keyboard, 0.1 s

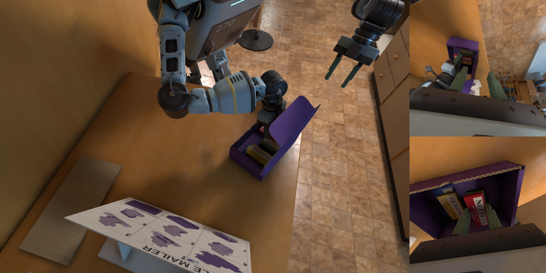R 251 705 512, 17 97 -17, 68 1 74, 34. L 430 513 582, -31 88 -35, 73 -1 -69, 45. Base. Camera 1544, 1 82 57, 100 -1 0

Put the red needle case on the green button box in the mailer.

R> d3 f16 s2 x10
